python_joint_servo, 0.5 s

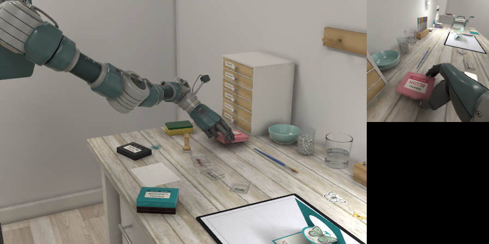R joints 52 -3 -64 43 -5 -87 146, 699 -34 35, 54 -2 -84, 6 -100 6, 67, tips 15 6 125, 23 87 126, 7 87 125, -10 43 56, -22 42 51. Torso joints 723. Camera -19 -1317 605, 38 86 -33, 91 -41 -1
arm.servo_j([0.907, -0.060, -1.122, 0.756, -0.094, -1.515, 2.552])
arm.gripper.move(0.067)
arm.move_thumb(0.015, 0.006, 0.125)
arm.move_index(0.023, 0.087, 0.126)
arm.move_middle(0.007, 0.087, 0.125)
arm.move_ring(-0.010, 0.043, 0.056)
arm.move_little(-0.022, 0.042, 0.051)
torso.move(0.723)

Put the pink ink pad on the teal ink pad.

arm.servo_j([0.806, 0.153, -1.047, 1.297, -0.123, -1.951, 2.587])
arm.gripper.move(0.052)
arm.move_thumb(0.016, 0.026, 0.124)
arm.move_index(0.023, 0.076, 0.125)
arm.move_middle(0.007, 0.078, 0.124)
arm.move_ring(-0.010, 0.044, 0.055)
arm.move_little(-0.021, 0.041, 0.051)
